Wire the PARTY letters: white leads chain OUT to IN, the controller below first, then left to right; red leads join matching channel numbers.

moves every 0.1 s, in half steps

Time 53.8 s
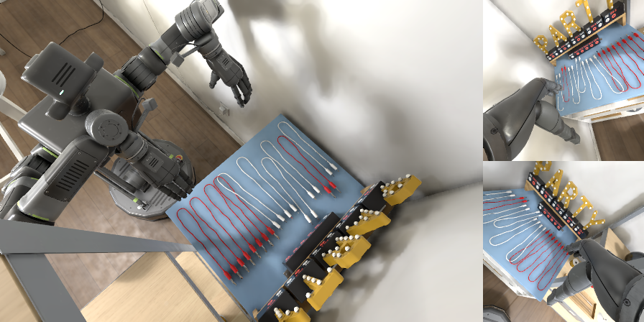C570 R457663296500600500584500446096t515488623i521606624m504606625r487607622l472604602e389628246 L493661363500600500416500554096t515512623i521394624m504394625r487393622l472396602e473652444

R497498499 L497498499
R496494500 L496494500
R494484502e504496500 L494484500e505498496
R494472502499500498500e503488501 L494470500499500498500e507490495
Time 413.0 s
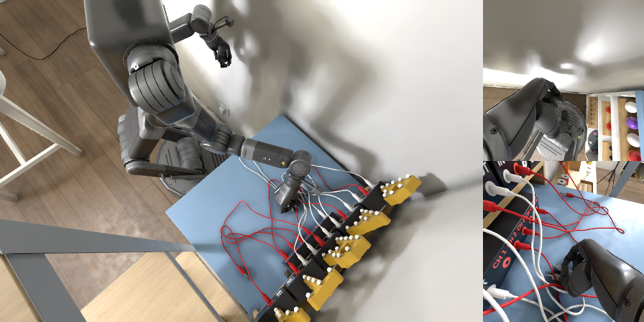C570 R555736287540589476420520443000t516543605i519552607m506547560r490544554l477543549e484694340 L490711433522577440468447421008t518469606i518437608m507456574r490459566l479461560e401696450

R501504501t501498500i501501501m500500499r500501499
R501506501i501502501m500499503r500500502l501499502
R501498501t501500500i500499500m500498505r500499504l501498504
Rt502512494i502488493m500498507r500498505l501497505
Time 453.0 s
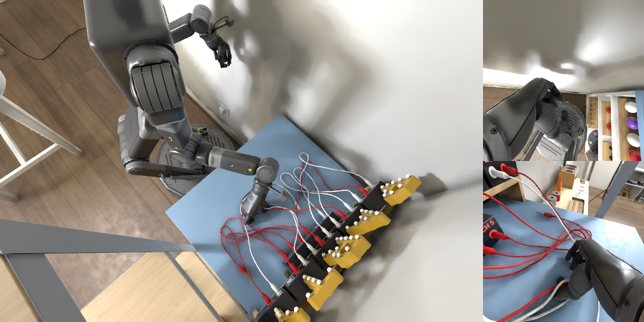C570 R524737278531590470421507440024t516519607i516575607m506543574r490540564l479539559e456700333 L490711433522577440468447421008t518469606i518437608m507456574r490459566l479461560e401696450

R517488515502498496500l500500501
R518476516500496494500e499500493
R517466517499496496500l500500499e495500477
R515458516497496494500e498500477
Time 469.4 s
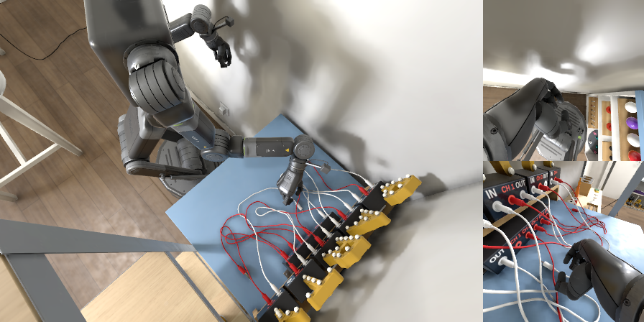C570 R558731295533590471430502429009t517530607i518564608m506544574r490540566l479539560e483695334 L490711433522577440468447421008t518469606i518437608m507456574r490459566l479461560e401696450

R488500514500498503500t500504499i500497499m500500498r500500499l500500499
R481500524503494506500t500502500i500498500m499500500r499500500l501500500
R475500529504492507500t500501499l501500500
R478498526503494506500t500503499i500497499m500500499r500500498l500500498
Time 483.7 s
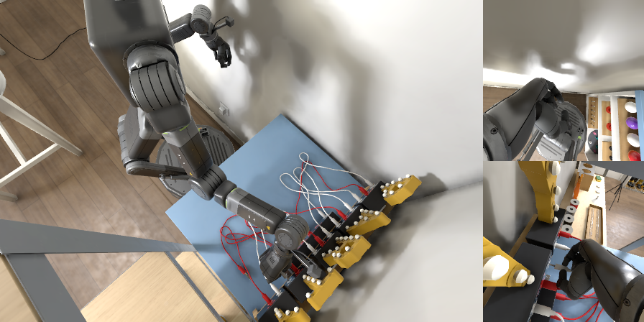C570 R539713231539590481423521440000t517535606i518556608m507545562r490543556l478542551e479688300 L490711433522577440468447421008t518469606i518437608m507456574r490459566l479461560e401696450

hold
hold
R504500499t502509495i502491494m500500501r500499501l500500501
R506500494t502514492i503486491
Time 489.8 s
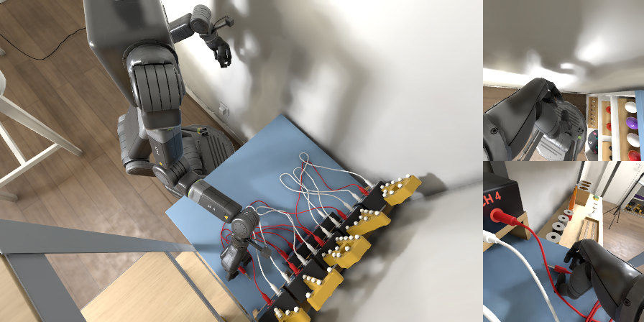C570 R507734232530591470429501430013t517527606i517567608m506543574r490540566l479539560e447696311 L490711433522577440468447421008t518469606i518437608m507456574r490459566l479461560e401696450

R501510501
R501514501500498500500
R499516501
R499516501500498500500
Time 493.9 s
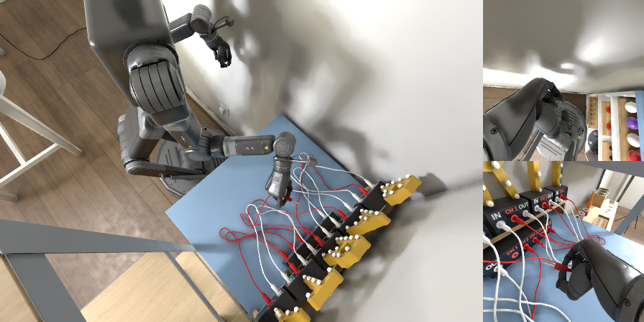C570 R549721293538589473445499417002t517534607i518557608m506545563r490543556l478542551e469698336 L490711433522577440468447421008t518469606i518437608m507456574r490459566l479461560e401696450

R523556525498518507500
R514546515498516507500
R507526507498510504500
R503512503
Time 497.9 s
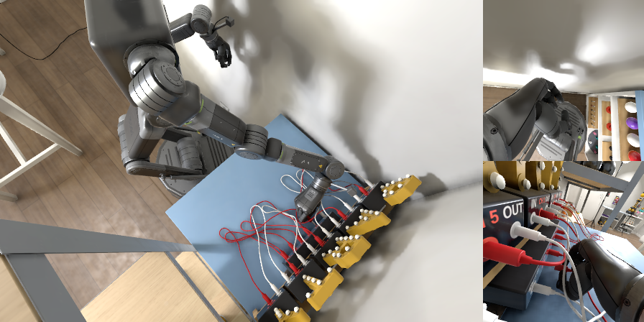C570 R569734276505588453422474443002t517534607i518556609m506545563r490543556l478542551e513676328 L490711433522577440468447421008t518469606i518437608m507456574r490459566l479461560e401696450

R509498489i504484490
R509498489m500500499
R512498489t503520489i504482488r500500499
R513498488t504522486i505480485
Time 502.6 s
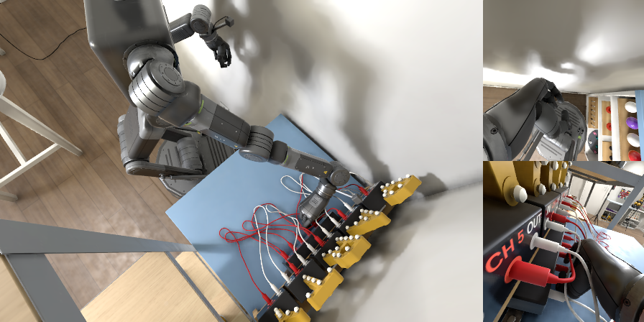C570 R573734271510590458421481442008t516531606i518566607m506543571r490541564l479539557e517672325 L490711433522577440468447421008t518469606i518437608m507456574r490459566l479461560e402696450

Rt502492500l500500502
R506502506t503492501
R506500506t503492500
R503492511t503492501
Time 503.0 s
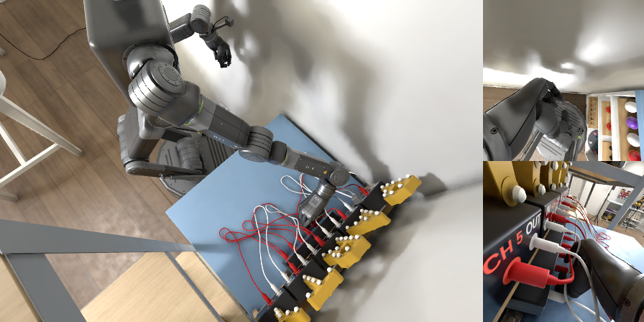C570 R573734271510590458421481441010t517530606i518567607m506543574r490540566l478539559e517672325 L490711433522577440468447421008t518469606i518437608m507456574r490459566l479461560e402696450

R497482517
R489472529500498497500i500500501
R479468542499492496500
R460478554500482494500t499496500i500498500
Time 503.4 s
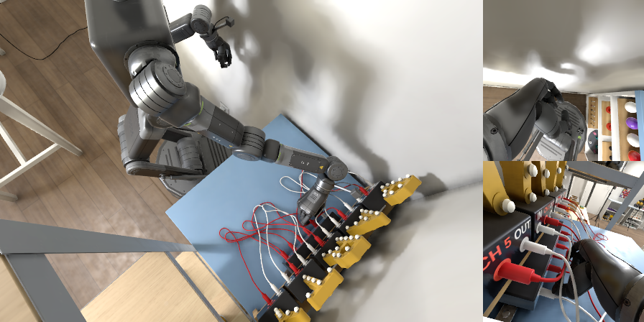C570 R572730274512590458422482440016t520524606i517568608m506544574r490540566l478539559e509680329 L490711433522577440468447421008t518469606i518437608m507456574r490459566l479461560e401696450

R446484557502476490500t498503500
R438486559503472489500t498505500
R438476559505470487500t498505500
R442454555505468485500t499503500
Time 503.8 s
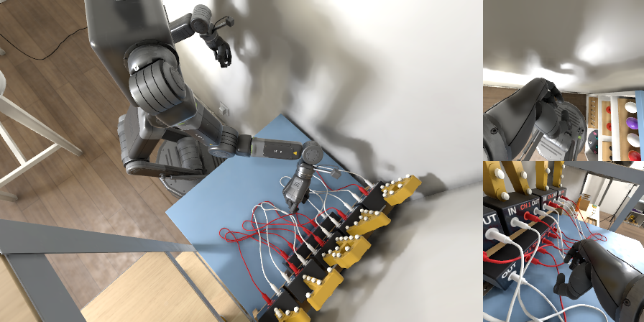C570 R560726287527589464434490426013t518527606i517566608m506544574r490540566l478539559e487694337 L490711433522577440468447421008t518469606i518437608m507456574r490459566l479461560e402696450

R451430547506468483500
R458414537509470483500
R462404527509470483500e442512494
R466396516509470483500e459508483
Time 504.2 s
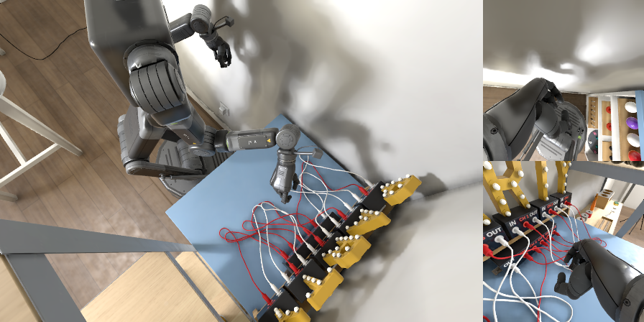C570 R551709296544587477452502413012t517528606i517566608m506544574r490540566l478539559e470698339 L490711433522577440468447421008t518469606i518437608m507456574r490459566l479461560e402696450

R471398508509472486500e481504480
R479416504507478490500e496502484
R486442502504486493500e502500487
R494470503502492496500
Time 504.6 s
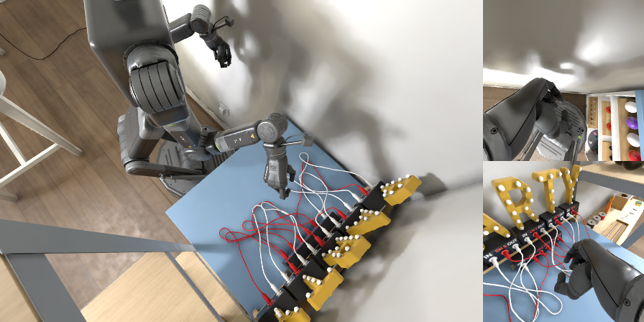C570 R546692297554584490467510406012t517528606i517566608m506544574r490540566l478539559e468699335 L490711433522577440468447421008t518469606i518437608m507456574r490459566l479461560e402696450

hold
hold
Rt500499500i500501500
R501494501t499493500i499507500
R498488504501498499500t498487502i499512500
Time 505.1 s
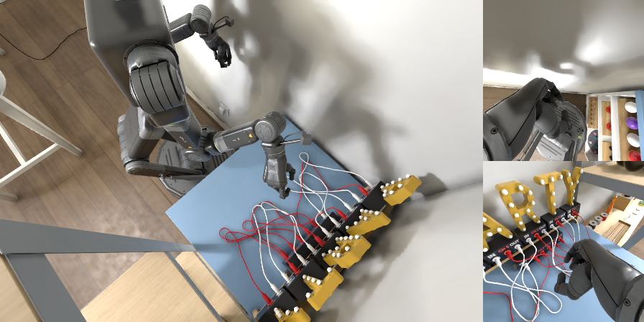C570 R546691297554583490468510406014t517526607i517568608m506544574r490540566l478539559e468699335 L490711433522577440468447421008t518469606i518437608m507456574r490459566l479461560e402696450

R497480508502496496500t497484508i498516508
R495474510503494494500
R494470511504494493500
R493470510504494493500t499497503
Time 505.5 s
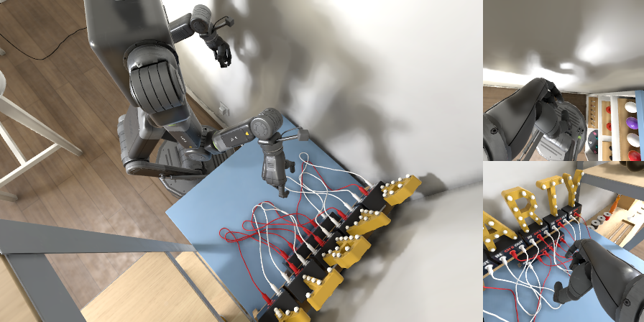C570 R544686299558581494472513405038t514511614i515584616m506544574r490540566l478539559e468699335 L490711433522577440468447421008t518469606i518437608m507456574r490459566l479461560e401696450

R494476508t500498501
R497484506500498497500t501499501
R500492503501498499500t501500500
hold
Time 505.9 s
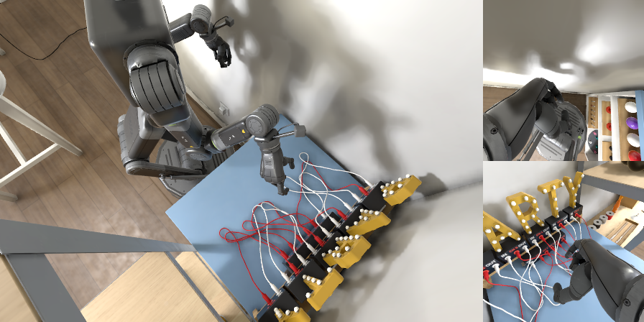C570 R543682300560580497475515404039t515509616i515584616m506544574r490540566l478539559e469699336 L490711433522577440468447421008t518469606i518437608m507456574r490459566l479461560e402696450

R501498501500500500500
hold
hold
hold
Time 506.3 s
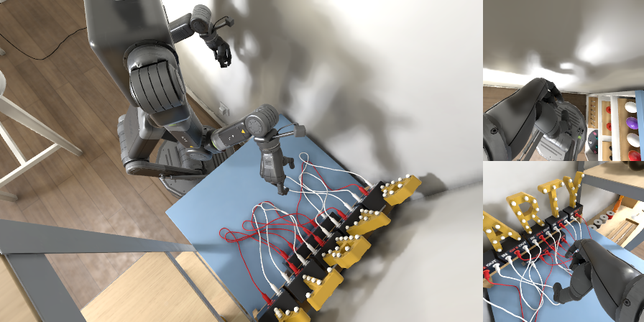C570 R543682300560580497475515404039t515510616i515584616m506544574r490540566l478539559e469699336 L490711433522577440468447421008t518469606i518437608m507456574r490459566l479461560e402696450

hold
hold
hold
hold
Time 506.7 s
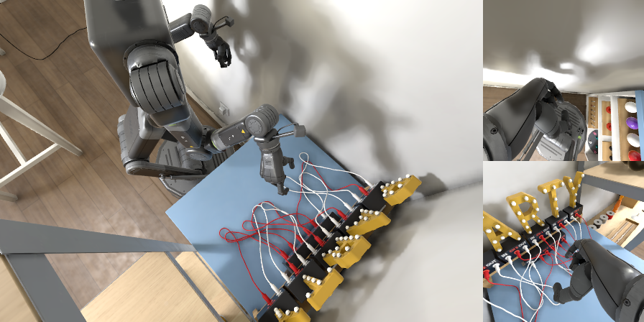C570 R543682300560580497475515404039t515510616i515584616m506544574r490540566l478539559e469699336 L490711433522577440468447421008t518469606i518437608m507456574r490459566l479461560e402696450

done
